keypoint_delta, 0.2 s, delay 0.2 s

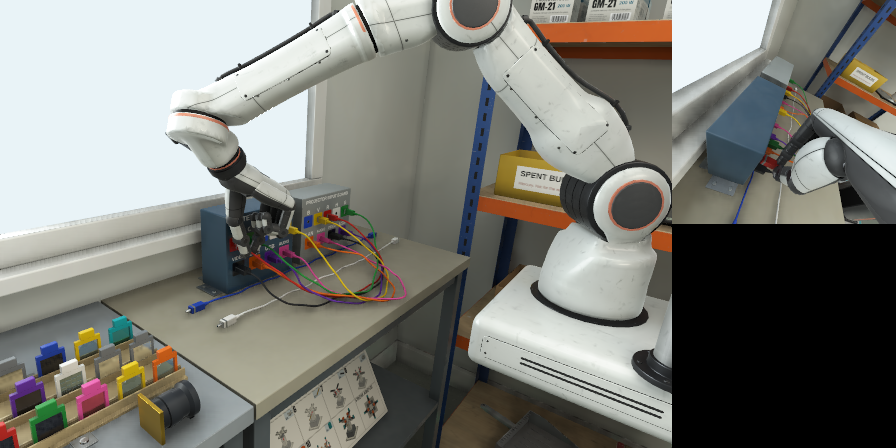R -150 313 819, -11 99 11, 71 0 70, 0, tips 21 55 176, 23 76 178, 9 62 99, -14 57 89, -30 56 80. Base. Camera 427, 2 30 95, 100 -6 0

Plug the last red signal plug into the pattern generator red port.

R500499500t503524491i505475490m500500493r500501493l500502495 B500500500
